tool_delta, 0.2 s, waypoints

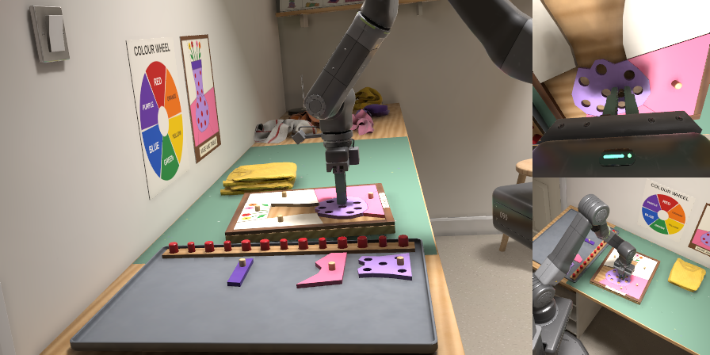R 134 378 1342, 0 100 0, 19 0 98, 11. Base. Camera 420, -2 23 97, 99 10 0

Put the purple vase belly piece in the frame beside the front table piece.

R500500500500500500515 B500500500
